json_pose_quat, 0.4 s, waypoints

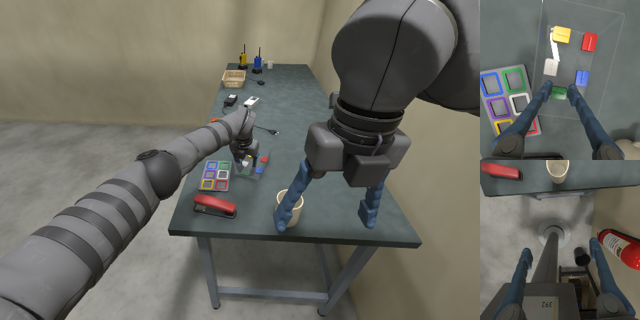R 327 -94 313, 0 0 -100, 17 -99 0, 124. L 754 67 25, 20 -6 -98, -27 -96 0, 34. Camera 105 11 598, 77 10 -63, 13 -99 0
{"right": {"position": [0.327, -0.094, 0.313], "rotation": [0.000, -0.996, -0.085, 0.000], "gripper": 0.124}, "left": {"position": [0.754, 0.067, 0.025], "rotation": [0.015, 0.985, -0.136, 0.105], "gripper": 0.034}}

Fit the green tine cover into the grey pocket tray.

{"left": {"position": [0.755, 0.083, 0.108], "rotation": [0.024, 0.972, -0.208, 0.102], "gripper": 0.028}}
